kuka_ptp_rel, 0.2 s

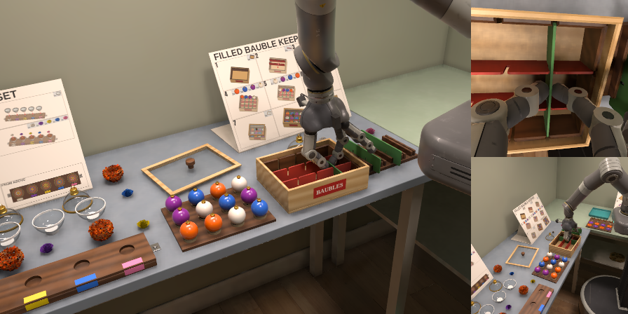R joints -55 53 -52 126 50 43 53, 463 34 859, -4 -13 -99, -25 -96 14, 1, tips 0 -13 177, 30 113 167, 0 12 179, -30 111 168. Torso joints 822. Base. Camera -213 811 1455, 70 -51 -49, -62 -78 -7

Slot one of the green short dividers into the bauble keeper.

GRIP(7.5)
SET_thumb({thumb_x 0.0, thumb_y -3.8, thumb_z 0.3})
SET_middle({middle_x 0.0, middle_y 2.9, middle_z 0.4})
